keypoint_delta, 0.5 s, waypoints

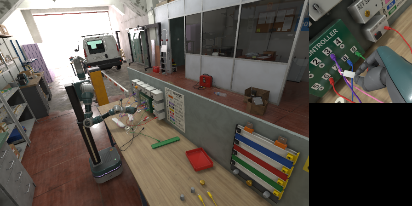R -296 760 1482, 34 41 85, 91 8 -41, 0, tips 15 36 124, 17 52 125, 6 45 67, -10 42 60, -22 40 54. Base. Camera 1763, -5 44 90, 99 11 0

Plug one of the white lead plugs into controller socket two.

R493444572512528481515533470t500507498i501491497m500499501r500500500l500500500 B500500500
